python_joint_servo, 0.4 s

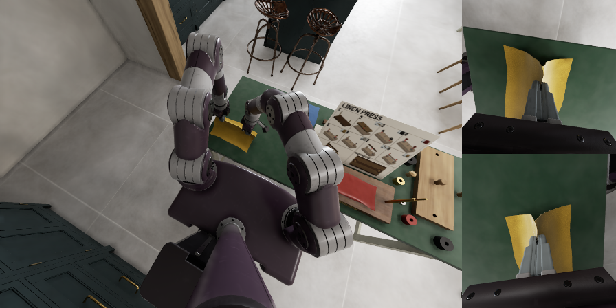R joints -42 58 18 70 0 34 -45, 419 132 88, 0 0 -100, -100 5 0, 2. L joints 18 43 28 92 0 17 -111, 429 307 89, 1 0 -100, 100 -5 1, 2. Torso joints 806. Base. Camera -6 28 855, 32 16 -93, 45 -89 0
right.servo_j([-0.730, 1.018, 0.308, 1.218, 0.003, 0.594, -0.790])
right.gripper.move(0.002)
left.servo_j([0.308, 0.758, 0.481, 1.604, 0.006, 0.289, -1.935])
left.gripper.move(0.002)
torso.move(0.806)
base.move(0.000, 0.000, 0.000)

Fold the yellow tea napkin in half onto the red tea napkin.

right.servo_j([-0.731, 0.912, 0.296, 1.277, 0.003, 0.658, -0.789])
right.gripper.move(0.000)
left.servo_j([0.309, 0.642, 0.455, 1.670, 0.004, 0.370, -1.934])
left.gripper.move(0.000)
